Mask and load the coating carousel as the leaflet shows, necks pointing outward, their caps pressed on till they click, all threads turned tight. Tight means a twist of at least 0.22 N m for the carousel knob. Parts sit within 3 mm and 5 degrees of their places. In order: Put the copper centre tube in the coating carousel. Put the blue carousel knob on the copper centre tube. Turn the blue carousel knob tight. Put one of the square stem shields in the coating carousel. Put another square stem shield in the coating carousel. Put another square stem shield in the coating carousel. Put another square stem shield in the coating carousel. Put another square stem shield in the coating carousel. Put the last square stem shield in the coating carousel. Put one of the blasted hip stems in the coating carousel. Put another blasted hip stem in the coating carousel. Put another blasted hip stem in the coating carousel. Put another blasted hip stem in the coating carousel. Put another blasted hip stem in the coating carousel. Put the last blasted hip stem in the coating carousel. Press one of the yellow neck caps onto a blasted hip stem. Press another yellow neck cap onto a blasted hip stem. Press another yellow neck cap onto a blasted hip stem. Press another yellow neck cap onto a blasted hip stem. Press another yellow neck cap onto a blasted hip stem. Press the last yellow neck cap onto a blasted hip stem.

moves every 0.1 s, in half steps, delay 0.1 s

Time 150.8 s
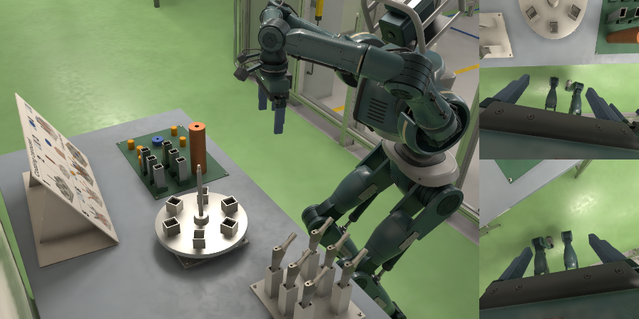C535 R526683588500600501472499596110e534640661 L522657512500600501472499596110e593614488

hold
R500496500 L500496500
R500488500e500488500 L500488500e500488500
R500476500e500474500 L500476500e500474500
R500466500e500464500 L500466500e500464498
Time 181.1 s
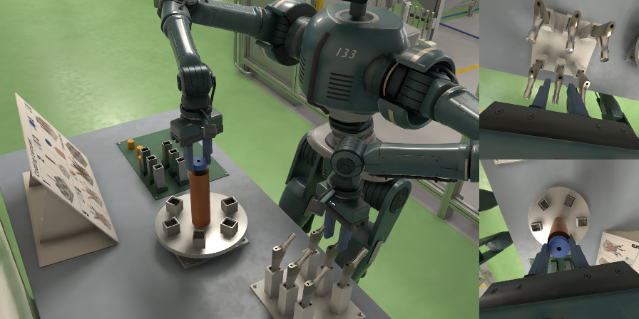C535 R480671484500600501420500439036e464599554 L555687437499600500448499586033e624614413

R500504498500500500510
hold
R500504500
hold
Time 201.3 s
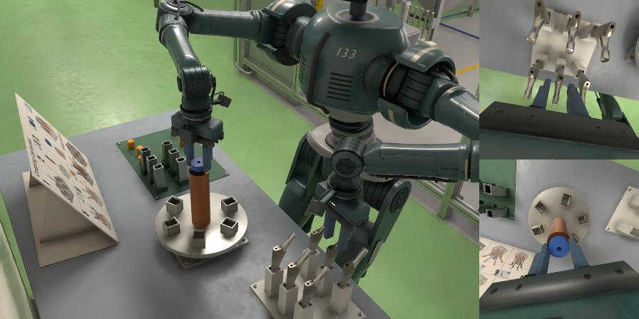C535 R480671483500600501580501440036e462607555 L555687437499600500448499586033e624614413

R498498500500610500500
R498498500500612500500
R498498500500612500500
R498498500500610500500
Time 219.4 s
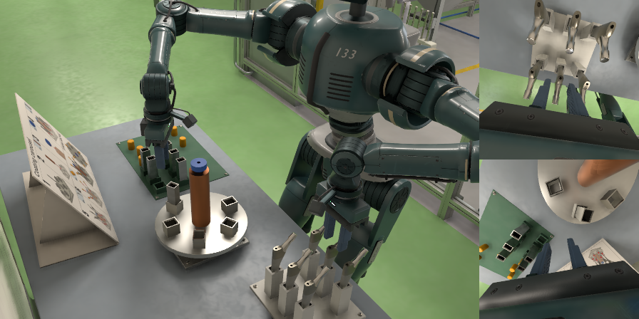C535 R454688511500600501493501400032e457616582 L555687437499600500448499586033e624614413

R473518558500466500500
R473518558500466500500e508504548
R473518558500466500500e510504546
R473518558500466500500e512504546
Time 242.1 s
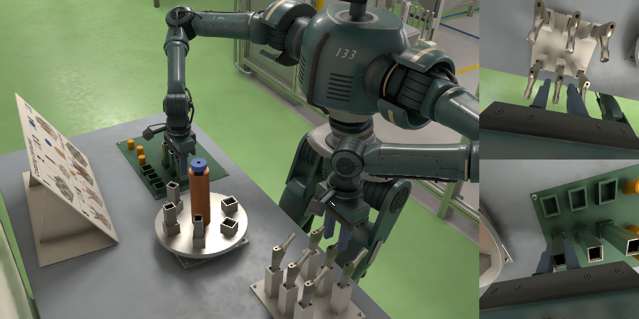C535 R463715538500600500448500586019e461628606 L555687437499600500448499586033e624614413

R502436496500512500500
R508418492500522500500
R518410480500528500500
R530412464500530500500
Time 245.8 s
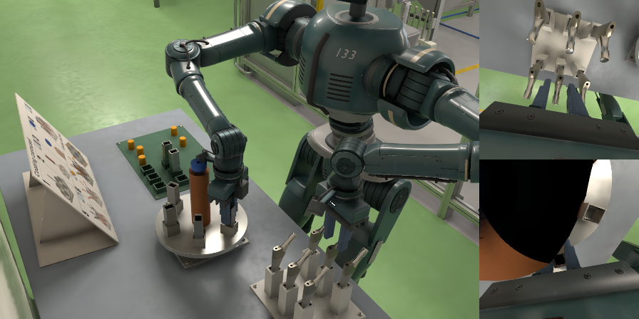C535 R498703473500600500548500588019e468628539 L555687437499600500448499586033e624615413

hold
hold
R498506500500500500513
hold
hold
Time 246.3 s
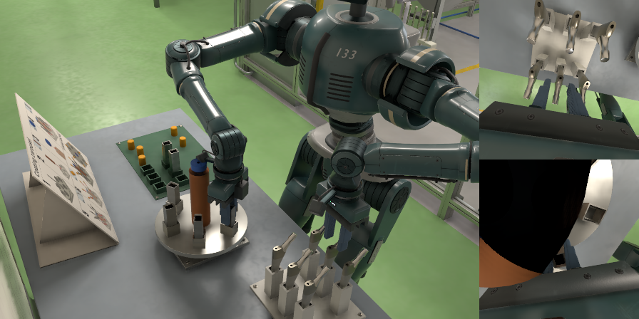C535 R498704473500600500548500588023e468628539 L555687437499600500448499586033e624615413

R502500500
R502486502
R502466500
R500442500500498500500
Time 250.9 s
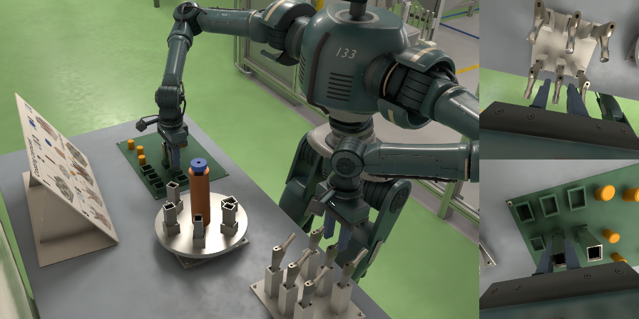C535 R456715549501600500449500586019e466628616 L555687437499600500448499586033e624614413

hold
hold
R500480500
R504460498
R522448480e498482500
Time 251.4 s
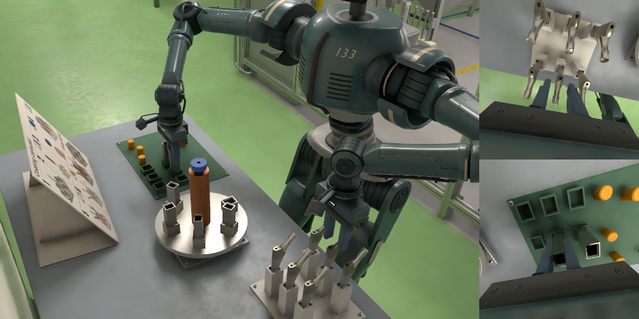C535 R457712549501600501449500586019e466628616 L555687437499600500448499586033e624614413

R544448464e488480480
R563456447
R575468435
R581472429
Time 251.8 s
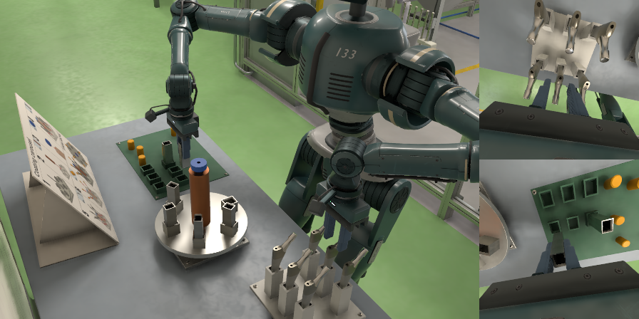C535 R467702540500600501449500586019e464624612 L555687437499600500448499586033e624614413

R581474427
R577474423
R573472421
R565472417e487490388
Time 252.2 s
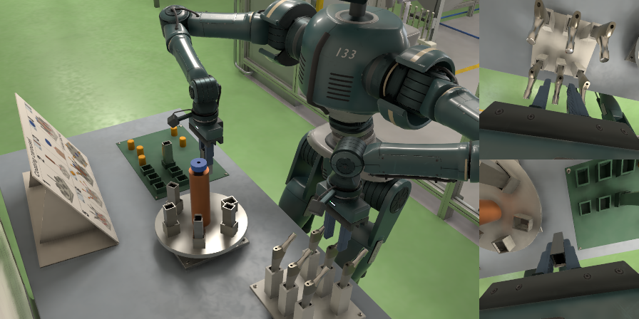C535 R484696523500600501449499586019e458624594 L555687437499600500448500586033e624614413

R559472411e497486388
R547474406e507490390
R535476406e513494400
R521494422e515502424
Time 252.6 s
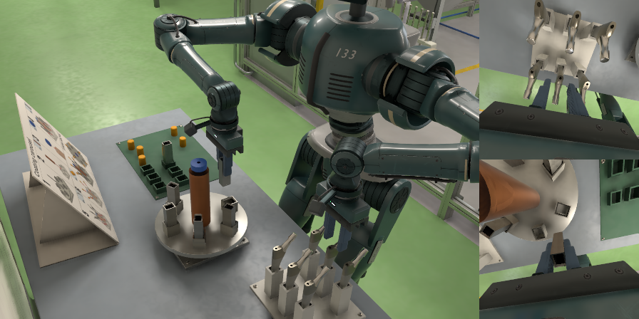C535 R496691504500600501449499586019e457622569 L555687437499600500448500586033e624614413

R511512446e512508448
R504516474
R500508492
hold
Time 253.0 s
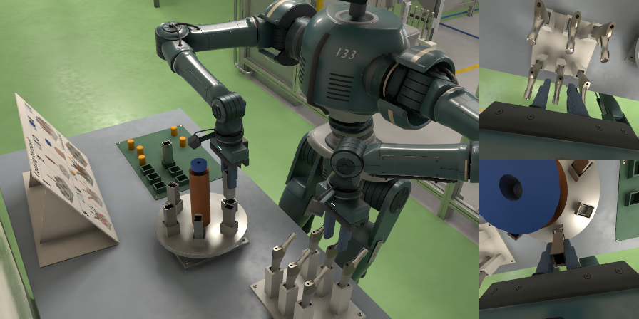C535 R498692494500600501449499586019e460623556 L555687437499600500448499586033e624614413

hold
hold
R500500500
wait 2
R500508500
R502514500500498500500
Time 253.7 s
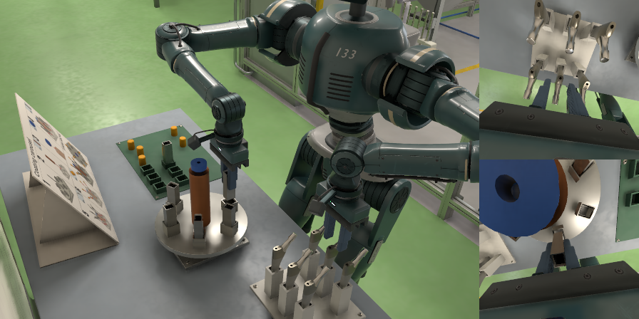C535 R498693494500600501449500586019e460623556 L555687437499600500448499586033e624614413

R502516500
R500516500
R500518500
R500522500
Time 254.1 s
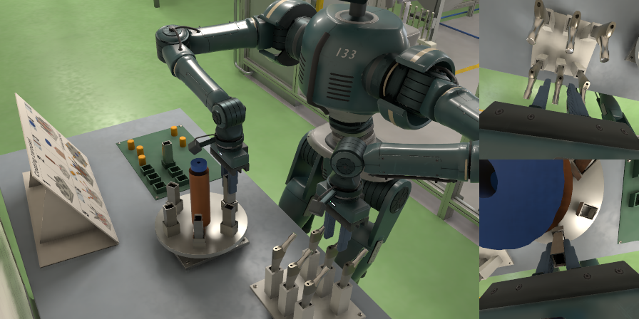C535 R498696494500600501448500585019e460625556 L555687437499600500448499586033e624614413

R500526500
R500526500
R500520500
R500514500
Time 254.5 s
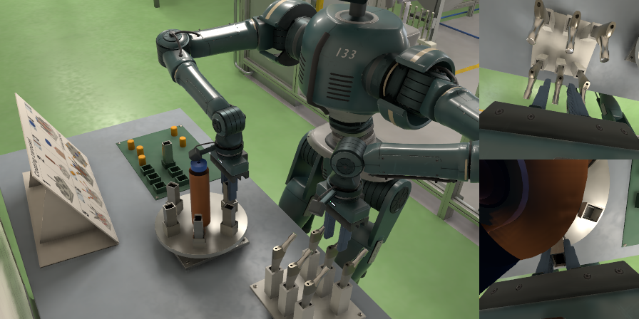C535 R498702494500600501448500585019e460628555 L555687437499600500448499586033e624614413

R500506500
R500504500
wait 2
R500506500500500500513
hold
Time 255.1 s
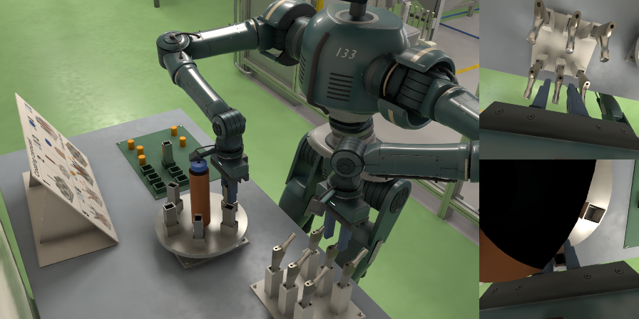C535 R498703494500600501448500585019e460629555 L555687437499600500448499586033e624614413

hold
R500500500
R500488502
R500468502
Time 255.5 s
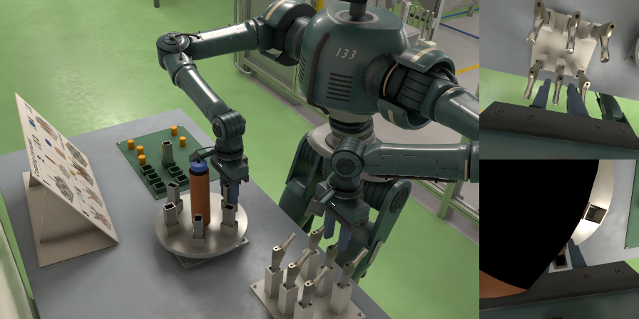C535 R498704494500600501448500585032e460629555 L555687437499600500448499586033e624614413

R498444500
R498422504
R486424522
R464446550
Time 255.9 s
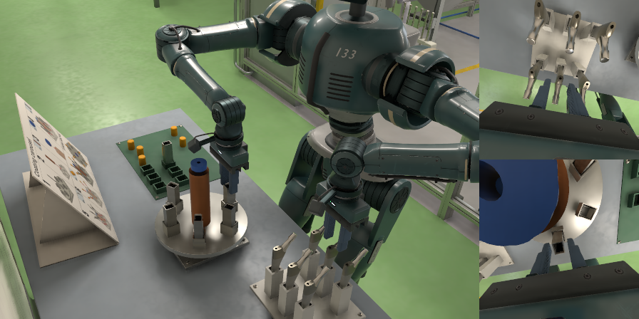C535 R498692494500600500448500585032e459623557 L555687437499600500448499586033e624614413

R447474570
R441498579e489490600
R439512581
R439516579
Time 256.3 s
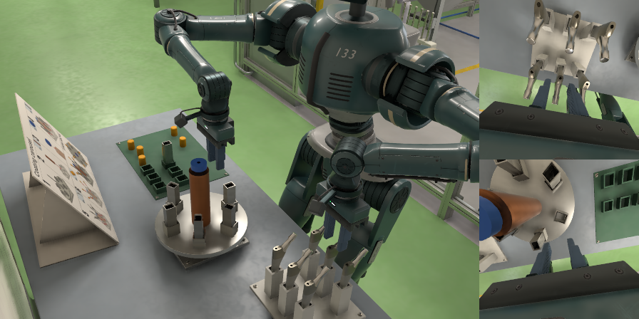C535 R488686508500600500448500585032e456619575 L555687437499600500448499586033e624614413

R439518581
R441520583
R441520581
R441518581
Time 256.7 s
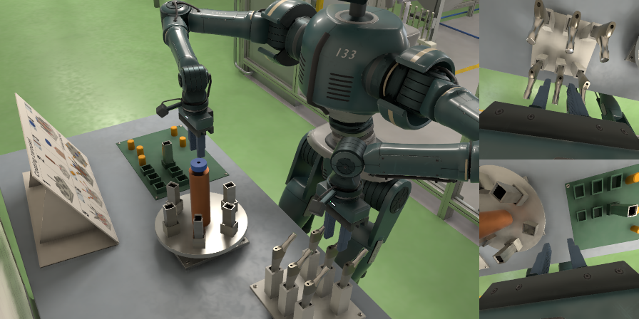C535 R475689526500600500448500585032e459621598 L555687437499600500448499586033e624614413

R439518581
R439518581
R441518581e535500570
R441520579e537498558
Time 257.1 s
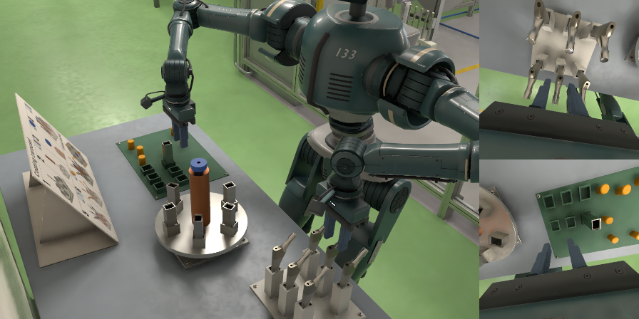C535 R462693544501600500448500585032e466623617 L555687437499600500448499586033e624614413

R449526568
R466532548
R480528526
R492516510
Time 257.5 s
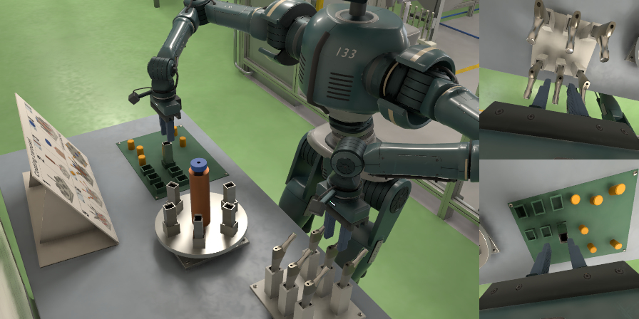C535 R451699558501600500448500585032e472624626 L555687437499600500448499586033e624614413

hold
R500502500
hold
hold
hold
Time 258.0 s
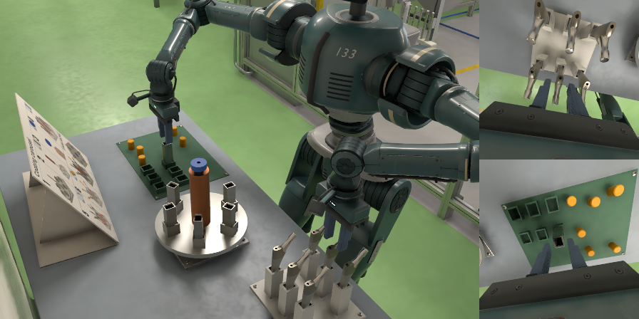C535 R450701559501600501448500585032e473624627 L555687437499600500448499586033e624614413

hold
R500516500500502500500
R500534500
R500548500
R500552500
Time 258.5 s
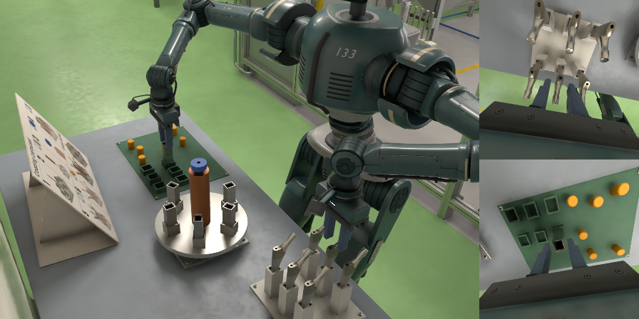C535 R450706559501600501449500586032e472625626 L555687437499600500448499586033e624614413

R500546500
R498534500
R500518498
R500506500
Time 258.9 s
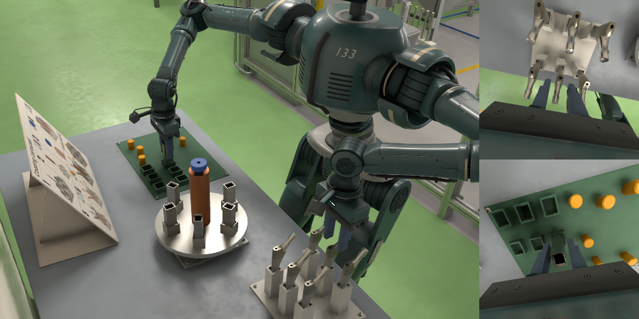C535 R450715559501600501449500586032e470627623 L555687437499600500448499586033e624614413

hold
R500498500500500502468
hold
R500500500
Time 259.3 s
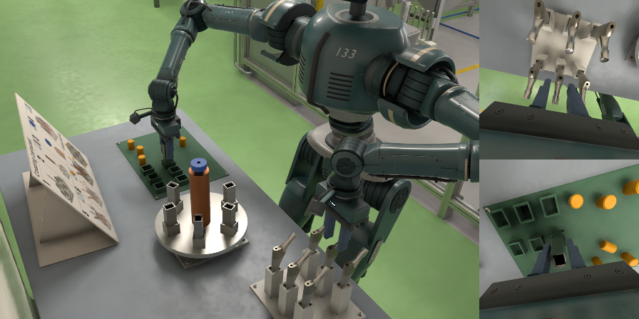C535 R450715559500600501449499586025e470627623 L555687437499600500448499586033e624614413

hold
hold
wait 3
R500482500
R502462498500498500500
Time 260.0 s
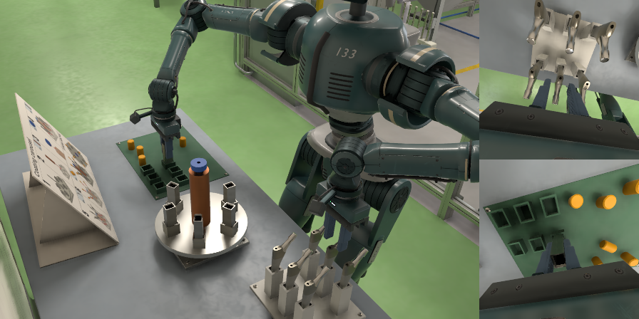C535 R450715559500600501449499586019e470627623 L555687437499600500448499586033e624614413

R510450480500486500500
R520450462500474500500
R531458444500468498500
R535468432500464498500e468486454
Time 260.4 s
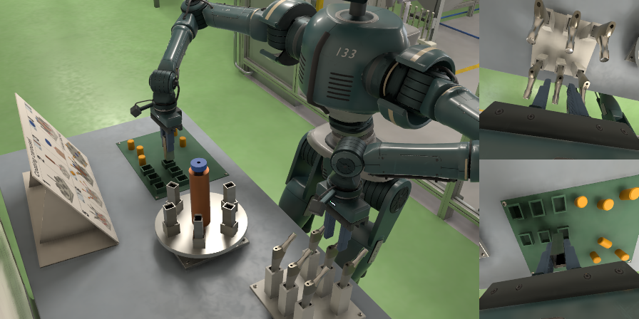C535 R452706555500600501440499580019e470626623 L555687437499600500448499586033e624614413

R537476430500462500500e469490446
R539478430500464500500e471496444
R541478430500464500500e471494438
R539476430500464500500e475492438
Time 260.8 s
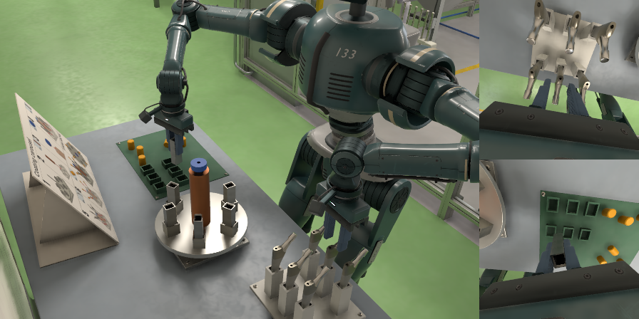C535 R460700540500600501421500561019e464624612 L555687437499600500448500586033e624614413

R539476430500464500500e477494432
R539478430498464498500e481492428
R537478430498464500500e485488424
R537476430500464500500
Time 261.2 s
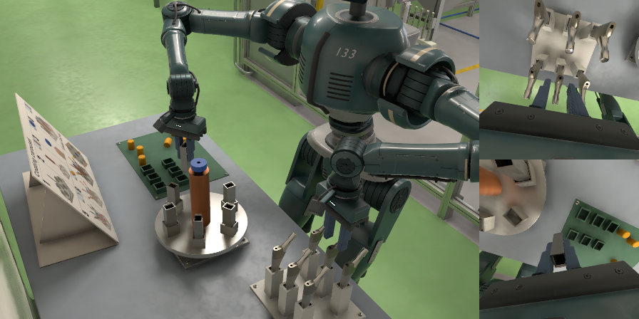C535 R469695525500600501407500536019e458622597 L555687437499600500448500586033e624614413

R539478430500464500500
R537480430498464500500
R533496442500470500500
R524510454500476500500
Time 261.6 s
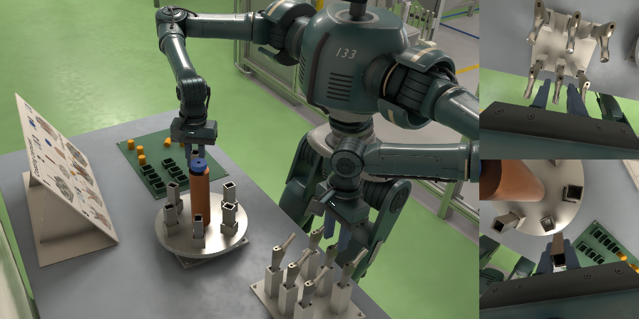C535 R477691510500600501400500510019e456620580 L555687437499600500448500586033e624614413

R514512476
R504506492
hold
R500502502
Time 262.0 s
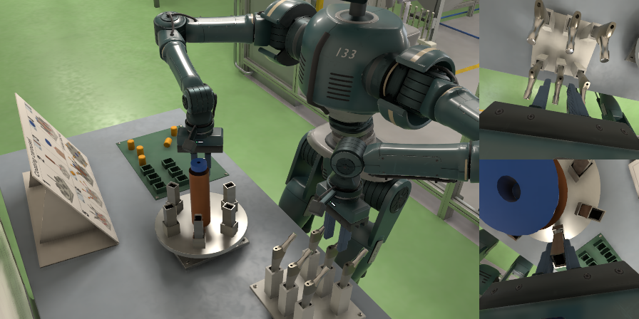C535 R480693504500600501400500499019e456622573 L555687437499600500448499586033e624614413

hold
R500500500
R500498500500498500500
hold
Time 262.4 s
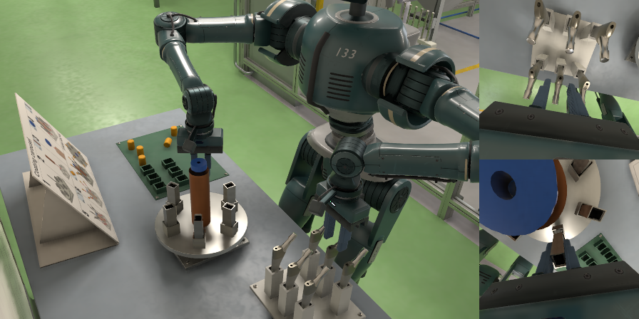C535 R480693504500600500400500499019e456622573 L555687437499600500448499586033e624614413

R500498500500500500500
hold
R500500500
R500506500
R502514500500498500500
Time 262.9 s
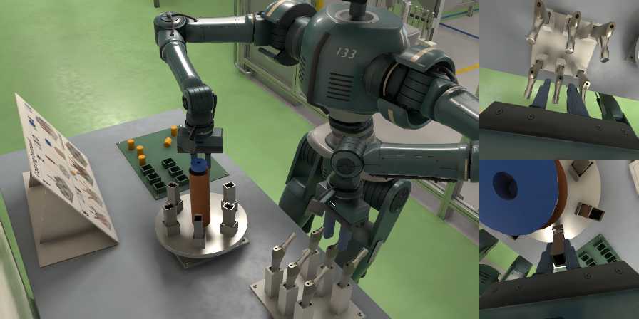C535 R480693504500600500400500499019e456622573 L555687437499600500448499586033e624614413

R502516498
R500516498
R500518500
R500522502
